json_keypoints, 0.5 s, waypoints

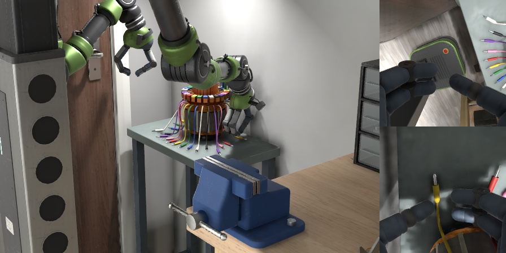R 596 83 17, -8 6 -99, -96 -28 6, 18, tips 0 -18 130, 12 17 131, -12 17 131. L 334 273 209, -18 8 -98, 86 -47 -19, 13, tips 0 16 130, 12 -14 131, -12 -14 131. Base. Camera -619 -1354 672, 55 77 -32, 81 -59 -1
{"right": {"points": [605.7, 75.4, 136.7, 613.9, 88.0, 16.2, 577.6, 77.3, 18.6], "thumb": [0.0, -17.9, 129.8], "index": [11.5, 17.2, 131.0], "middle": [-11.5, 16.9, 130.8]}, "left": {"points": [355.5, 263.2, 326.8, 348.8, 265.0, 205.9, 320.0, 280.6, 212.3], "thumb": [0.0, 16.0, 129.7], "index": [11.5, -14.4, 130.8], "middle": [-11.5, -14.4, 130.8]}, "base": [0.0, 0.0, 0.000]}

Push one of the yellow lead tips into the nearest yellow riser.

{"right": {"points": [607.3, 76.5, 120.0, 616.2, 90.5, -0.4, 579.3, 79.7, 1.7], "thumb": [0.0, -18.5, 129.8], "index": [11.5, 17.4, 130.9], "middle": [-11.5, 17.1, 130.8]}, "left": {"points": [355.4, 263.2, 326.8, 348.7, 265.0, 205.8, 319.9, 280.6, 212.3], "thumb": [0.0, 16.2, 130.0], "index": [11.5, -14.5, 130.7], "middle": [-11.5, -14.5, 130.7]}, "base": [-0.1, -0.1, 0.000]}
